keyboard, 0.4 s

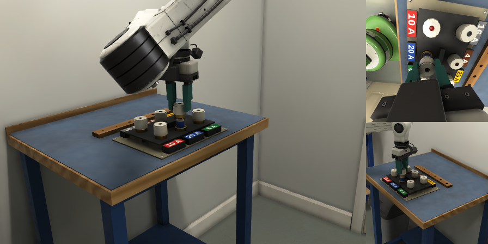R -18 277 947, 0 100 0, -90 0 44, 35. Base. Camera 373, -1 32 95, 100 3 0

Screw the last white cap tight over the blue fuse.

> a1 f7 q3 x10
